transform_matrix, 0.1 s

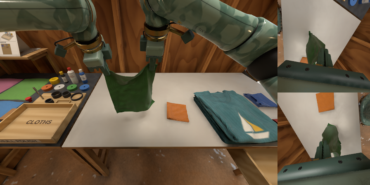R 540 -52 1142, 34 -3 -94, -93 11 -34, 2. L 538 129 1120, 41 -5 -91, 91 11 40, 2. Base. Head 0 40. Camera 181 0 1312, 76 0 -65, 0 -100 0
right matrix: -0.117 -0.935 0.336 0.540 -0.993 0.115 -0.027 -0.052 -0.013 -0.336 -0.942 1.142; gripper: 0.002
left matrix: -0.074 0.909 0.410 0.538 0.993 0.106 -0.055 0.129 -0.094 0.403 -0.910 1.120; gripper: 0.002
base: 0.000 0.000 0.000
head: -0.001 0.701

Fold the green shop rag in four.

right matrix: -0.013 -0.942 0.336 0.533 -1.000 0.016 0.008 -0.048 -0.013 -0.336 -0.942 1.139; gripper: 0.003
left matrix: -0.008 0.936 0.351 0.532 1.000 0.009 -0.001 0.141 -0.004 0.351 -0.936 1.132; gripper: 0.000
